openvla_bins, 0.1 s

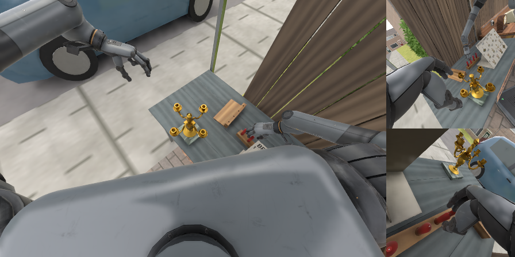R 362 47 765, 0 41 91, -95 -29 13, 36, tips 17 20 123, 26 73 125, 6 73 124, -13 40 67. L -223 -217 521, 23 58 78, -96 25 10, 67, tips 17 -5 124, 27 -88 125, 6 -88 125, -13 -41 67. Base. Head -11 66. Camera 834, 0 -41 -91

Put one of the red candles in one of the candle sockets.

128 132 136 128 128 128 96 128 128 128 128 128 128 128 128 128 128 128 128 128 128 128 128 128 128 179 128 128 128 128 128 128 128 128 128 128 128 128 128 128 128 128 128
